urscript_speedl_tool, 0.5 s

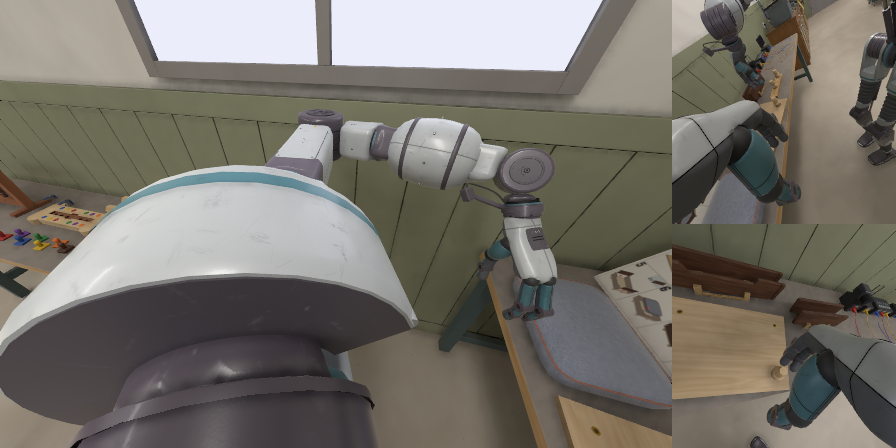R 466 465 -147, -18 96 23, 61 29 -74, 73, tips 21 11 153, 33 105 154, 9 105 154. L 353 425 279, -1 100 1, -18 -1 98, 74, tips 21 -11 154, 33 -105 155, 9 -106 155. Base. Head 80 40. Camera 1540, 0 64 77, 100 0 0

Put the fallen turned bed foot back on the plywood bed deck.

speedl(in_tool([0.000, 0.000, 0.000, 0.00, 0.00, 0.00]), a=5) # right
rq_move(97) # right
set_thumb([0.000, 0.000, 0.000]) # right
set_index([0.000, 0.000, 0.000]) # right
set_middle([0.000, 0.000, 0.000]) # right
speedl(in_tool([0.000, 0.000, 0.000, 0.00, 0.00, 0.00]), a=5) # left
rq_move(96) # left
set_thumb([0.000, 0.000, 0.000]) # left
set_index([0.000, 0.000, 0.000]) # left
set_middle([0.000, 0.000, 0.000]) # left
set_base([-0.083, 0.017, 0.549])
set_head([0.00, 0.00])
